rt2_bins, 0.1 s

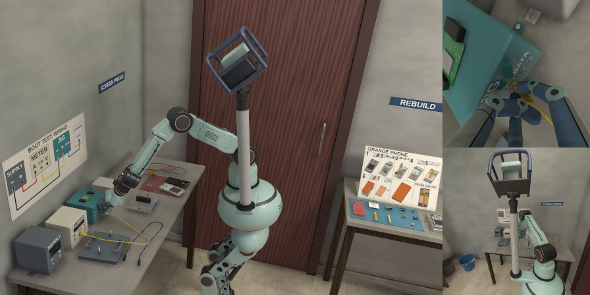R 569 314 849, 58 0 -82, -82 0 -58, 15, tips 0 25 110, 11 4 144, -9 3 144. Base. Camera -265 1780 2006, 17 -88 -43, -97 -23 8

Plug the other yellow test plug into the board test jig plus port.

0 127 128 128 128 128 128 254 128 128 128 128 128 128 128 128 128 128 128 128
